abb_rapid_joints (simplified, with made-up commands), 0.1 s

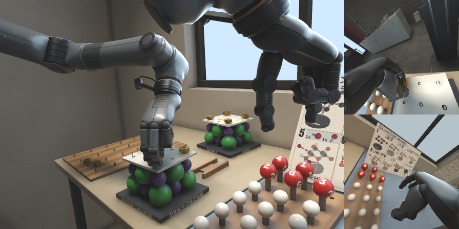R joints 47 111 -71 133 46 -48 86, 502 -399 244, 0 0 -100, 92 -40 0, 40, tips 17 8 124, 27 84 125, 6 44 75, -13 40 67. L joints 66 17 -68 80 101 -78 -74, 443 -127 133, 1 0 -100, 79 62 1, 27, tips 18 -25 123, 25 -68 125, 6 -68 124, -14 -42 56. Torso joints 735. Base. Camera 174 -570 329, 57 80 -20, 80 -59 -8
T_ROB_R: MoveAbsJ [46.9,111.0,-70.6,132.7,46.1,-48.4,86.1], v10, fine, tool0;
T_ROB_R: g_MoveTo 39.6;
T_ROB_R: Set_thumb [17.2,7.8,123.6];
T_ROB_R: Set_index [26.9,83.9,124.8];
T_ROB_R: Set_middle [5.6,43.9,75.1];
T_ROB_R: Set_ring [-13.1,40.4,67.0];
T_ROB_L: MoveAbsJ [65.7,16.9,-67.6,80.4,101.3,-77.7,-73.5], v10, fine, tool0;
T_ROB_L: g_MoveTo 26.9;
T_ROB_L: Set_thumb [17.6,-24.9,123.3];
T_ROB_L: Set_index [25.5,-68.3,124.7];
T_ROB_L: Set_middle [5.6,-68.3,124.1];
T_ROB_L: Set_ring [-13.5,-42.5,56.4];
Set_torso [734.6];
Set_base [0.0,0.0,0.0];

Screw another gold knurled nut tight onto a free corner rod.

T_ROB_R: MoveAbsJ [46.9,110.9,-70.7,132.7,46.0,-48.4,86.1], v10, fine, tool0;
T_ROB_R: g_MoveTo 39.5;
T_ROB_R: Set_thumb [17.1,8.2,123.6];
T_ROB_R: Set_index [26.8,83.8,124.7];
T_ROB_R: Set_middle [5.6,43.8,75.3];
T_ROB_R: Set_ring [-13.1,40.5,67.1];
T_ROB_L: MoveAbsJ [60.6,26.1,-69.3,95.9,88.7,-60.9,-42.3], v800, fine, tool0;
T_ROB_L: g_MoveTo 27.7;
T_ROB_L: Set_thumb [17.5,-24.7,123.4];
T_ROB_L: Set_index [25.2,-68.4,124.5];
T_ROB_L: Set_middle [5.6,-68.7,124.0];
T_ROB_L: Set_ring [-13.4,-42.2,56.6];
Set_base [-0.1,0.0,0.0];
